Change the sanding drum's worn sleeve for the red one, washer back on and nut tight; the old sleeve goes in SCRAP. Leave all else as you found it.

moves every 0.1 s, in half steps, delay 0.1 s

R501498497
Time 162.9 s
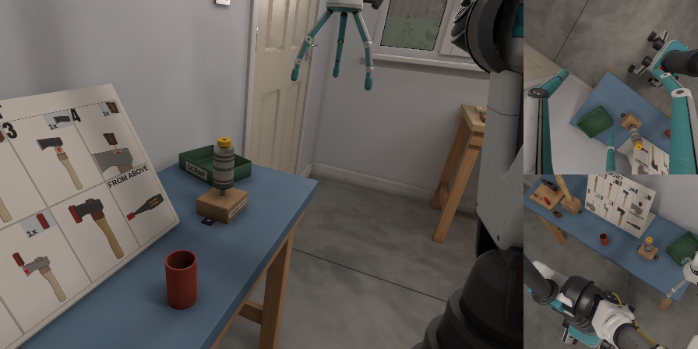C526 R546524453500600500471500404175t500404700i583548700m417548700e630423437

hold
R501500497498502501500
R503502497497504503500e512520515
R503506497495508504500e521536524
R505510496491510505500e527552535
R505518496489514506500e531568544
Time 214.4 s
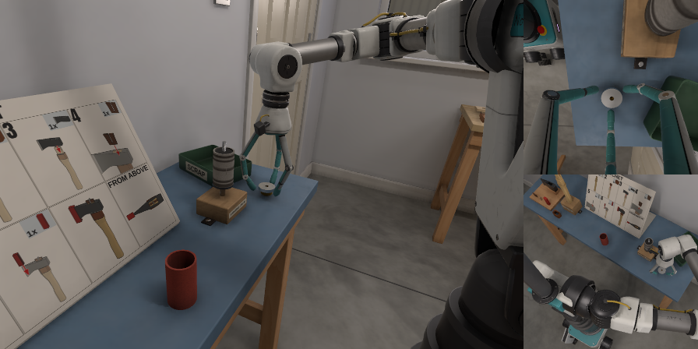C526 R512589431500600500440500580057t500465699i531517700m470518699e585499477

R499490498
R499478498
R496450495
R492416490
R482388479
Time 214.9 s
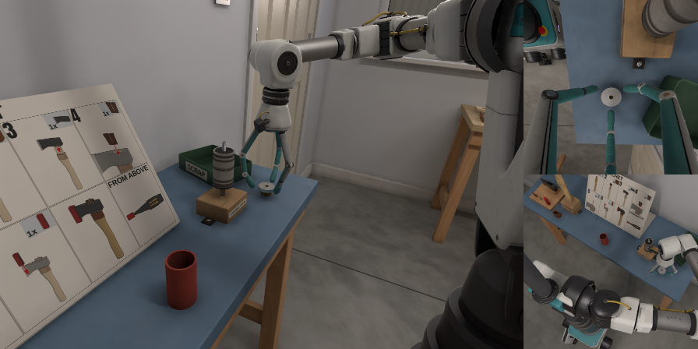C526 R511585431500600500440500580057t500465699i531517700m470518699e586498477

R467370467
R452366455
R441370447e409472490
R431378438
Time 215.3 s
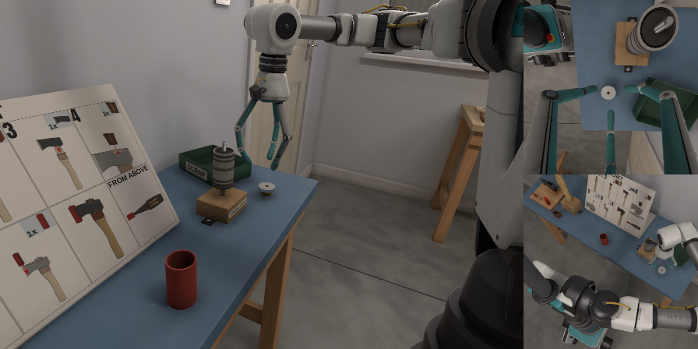C526 R506565426500600500440500580058t500465699i531517700m470518699e576494476

R426390431
R426412431
R430438434
R440474445
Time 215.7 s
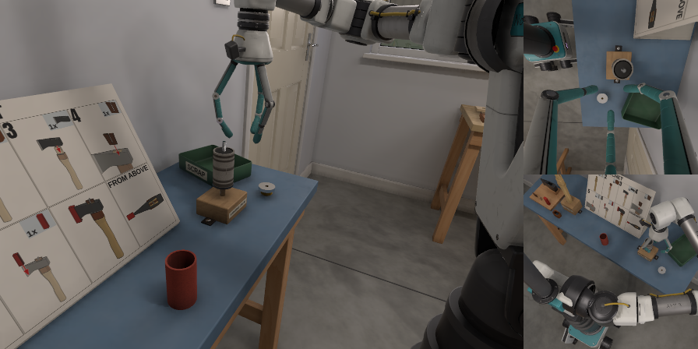C526 R494548416500600500440500580058t500465699i531517700m470518699e558490472

R453510457
R471546472
R486574486
R495580493
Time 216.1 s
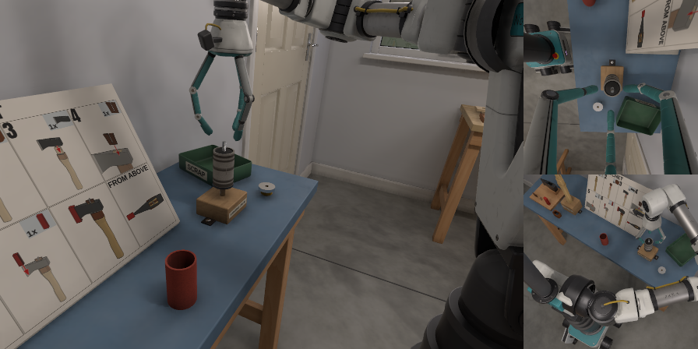C526 R486550409501600500440500580058t500465699i531517700m470518699e550492469

R501570497
R501548497
hold
hold
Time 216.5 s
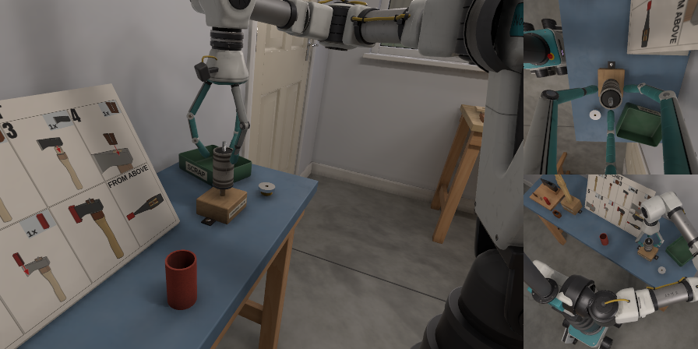C526 R486561409501600500440500580058t500465699i531517700m470518699e550496469

hold
hold
Rt500502500i497499500m502499500
Rt500505500i495498500m504498500
Ri495497500
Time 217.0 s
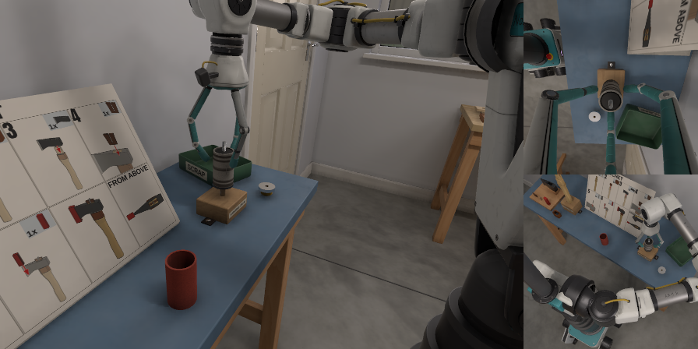C526 R486562409500600500440500580053t500467699i529517700m471517699e550496469

Rt500505500i495497500m504498500
Rt500505500i495497500m504497500
Rt500505500i495497500m504497500
Rt500505500i495497500m504498500
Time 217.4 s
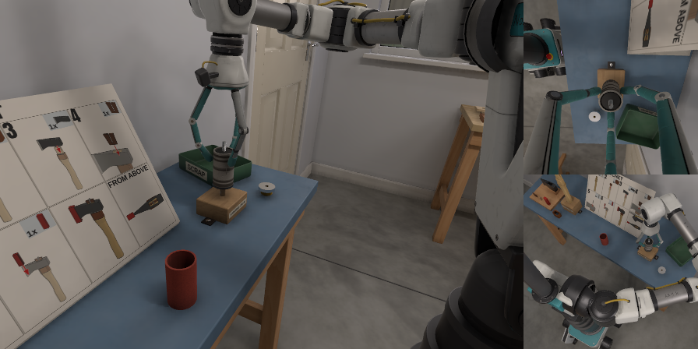C526 R486562409500600500440500580041t500473700i523513700m476514700e551496469

Rt500501500i497498499m501499500
Rt500506498i491495497m508495498
Rt500511496i484491494m515491495
R501494497t500514496i481489494m518490494
R501472497e503484503
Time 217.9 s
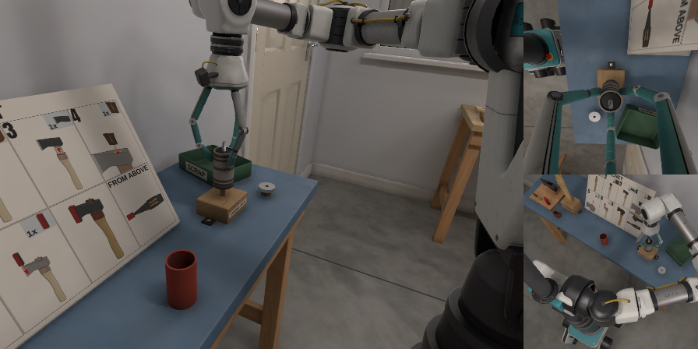C526 R486562409500600500440500580039t500474699i522513699m477513699e550496469

R501446497500502500500
R501416497500504500500
R503398497500506500500i483490494
R503388497
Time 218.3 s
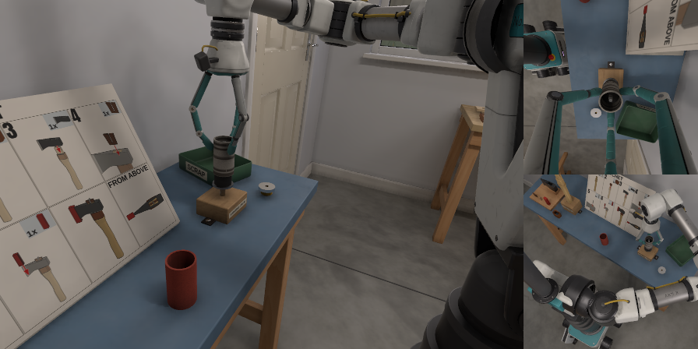C526 R486552409500600500441500581038t500475699i522513699m477514699e550491469

R502388499500504500500
R498404507500504500500
R497428520500504500500
R493466545502506499500
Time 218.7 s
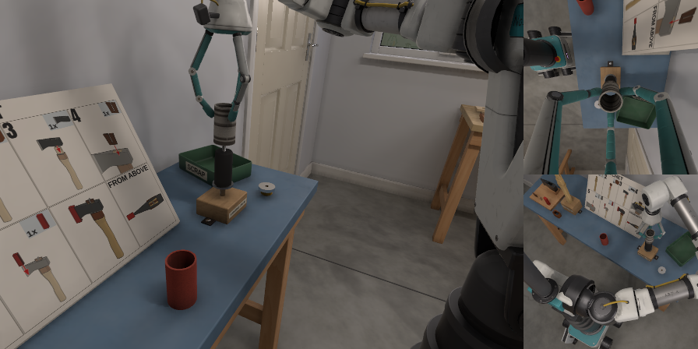C526 R486536410500600499443500582038t500475699i522513699m477513699e549485469

R489500572
R485538595502506499500
R481566607e559524523
R480586611500504500500
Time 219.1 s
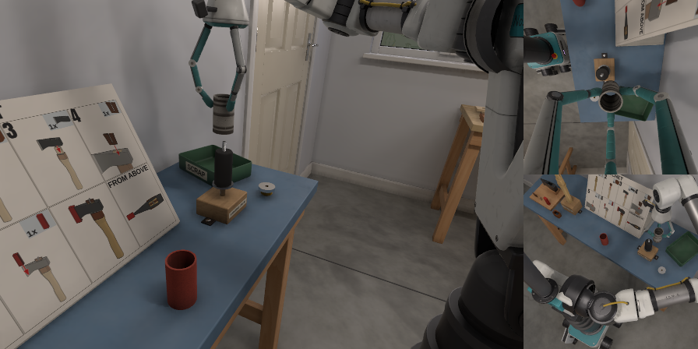C526 R483539423500600500446500584038t500475699i522513699m477513699e555487471

R482594610501504502500
R484604605
R485608601503506501500
R486610592m517489495
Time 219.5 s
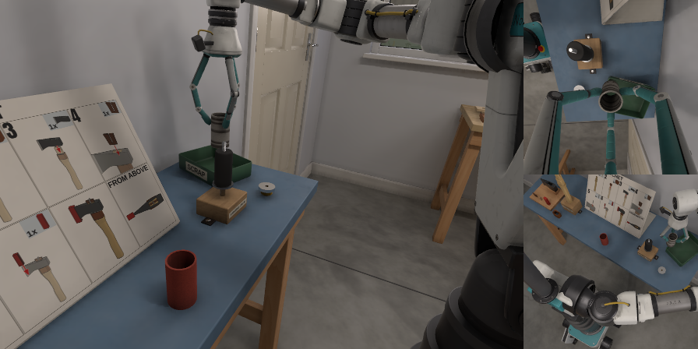C526 R480556441500600499448501585038t500475699i522513699m477513699e562492474

R486608581503506501500
R490598561
R494586543501504502500
R497564522501504502500
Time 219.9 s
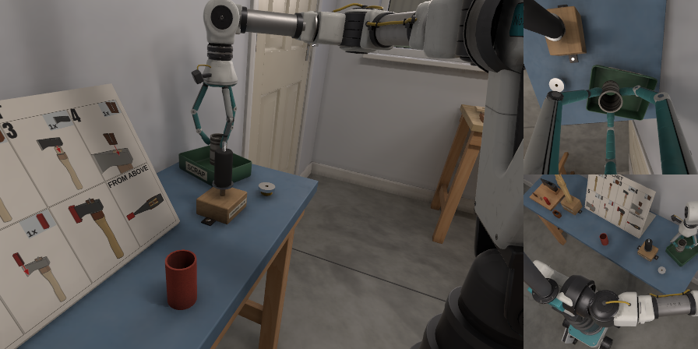C526 R478571452500600500450500587038t500474699i521513699m477513699e564496474

R499546509
R500524500501504502500
hold
hold
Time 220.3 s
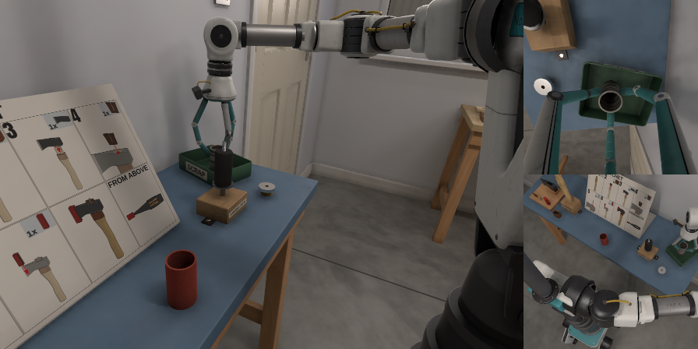C526 R478579454500600500452500588038t500474699i521513699m477513699e565500474

hold
Rt500510498i488492496m513492496
Rt500503499i496497499m504497499
Rt500499500i501500500m499500500
Rt500499500i501501500m499501500
Rt500498500i501501500m498501500
Rt500498500i502501500m498501500
Rt500494500i506503500m495503500
Rt500494500i507504500m495503500
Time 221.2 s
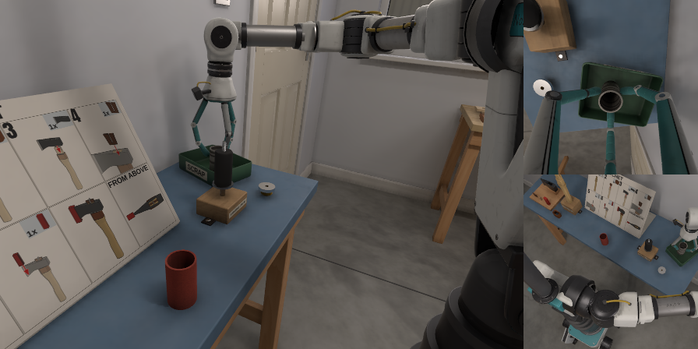C526 R478579454500600500452500588045t500471699i524514700m474515699e565500474

Ri505503500
hold
R501494497
R501470497
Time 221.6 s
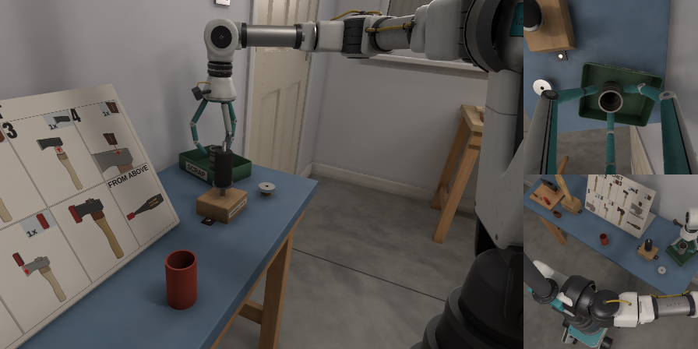C526 R478579454500600500452500588057t500465699i530518700m470517699e565500474

R501442496t500499501
R502410489
R503392478e492464501
R502388457e482462498
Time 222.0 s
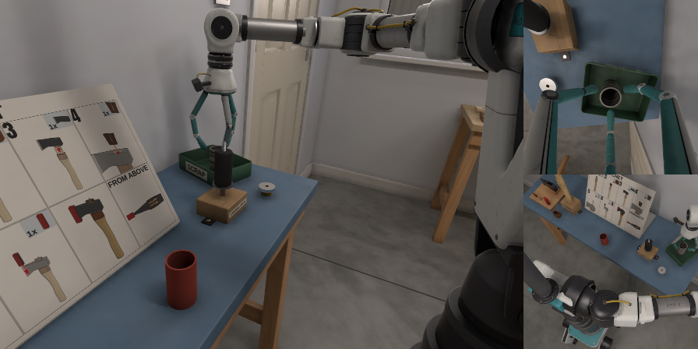C526 R478570453499600500452500588057t500464700i530518700m470517699e565496474

R501392436
R501406408
R503420390
R504436375
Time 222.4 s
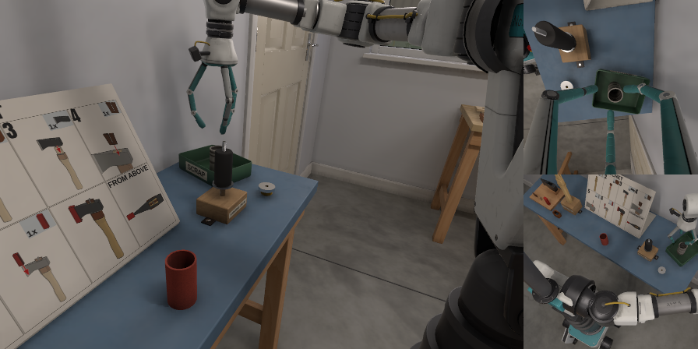C526 R478554443499600500452500588057t500464700i530518700m470517699e560491473

R504452367
R502466361
R503478359499500498500e427492469
R504488356e427492467
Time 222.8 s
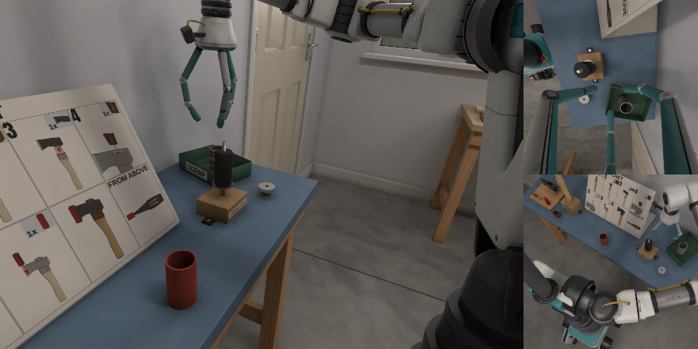C526 R478546422499600500452499588057t500464700i530518700m470517699e550489469

R504494356
R504502356
R502508357
R503516359
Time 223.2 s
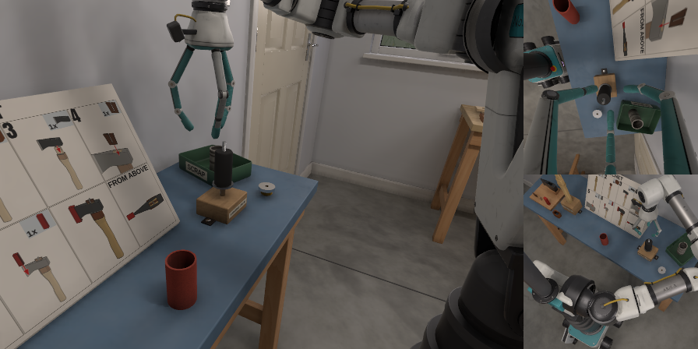C526 R478546400500600500452500588057t500464700i530518700m470517699e536488462

R503520359
R503526359
R503530361
R504536363
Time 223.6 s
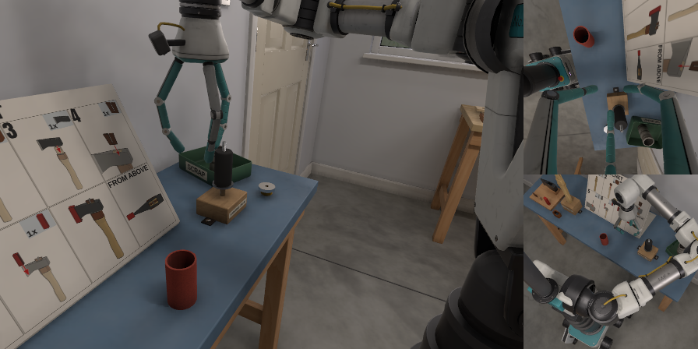C526 R479549377500600501452500588057t500464700i530518700m470517699e521490450

R505544365
R503552372e435524419
R504560380
R502562399
